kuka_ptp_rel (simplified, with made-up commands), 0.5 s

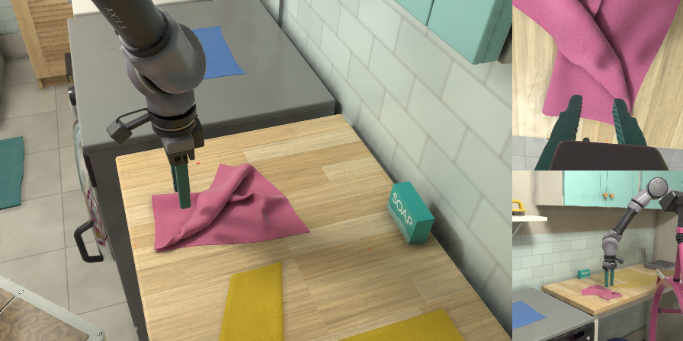R joints -84 45 7 103 -21 39 41, 235 475 920, 2 -3 -100, 73 -68 3, 32. Camera 600 5 1514, -32 66 -68, 89 45 2

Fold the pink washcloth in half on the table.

PTP_REL {A1 -0.25, A2 10.76, A3 2.39, A4 -22.52, A5 -4.85, A6 12.97, A7 -12.71}
